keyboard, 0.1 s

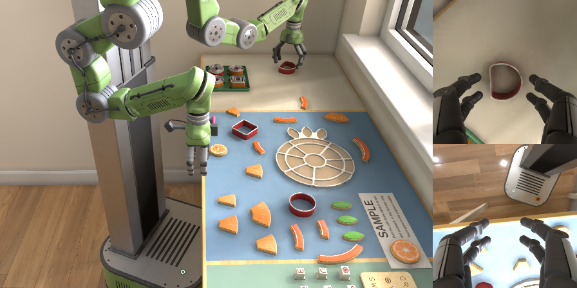R -37 757 924, 0 100 0, 5 0 100, 53, tips 18 -34 146, 18 35 146, -18 35 146, -18 -35 147. L 323 782 1656, 0 100 0, 85 0 -52, 82, tips 19 49 146, 18 -49 146, -18 -49 146, -18 49 146. Base. Camera 825, 1 60 80, 100 -2 0

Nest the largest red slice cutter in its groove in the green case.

L> f4 x24 thumb 0 -3 0 index 0 4 0 middle 0 4 0 ring 0 -4 0
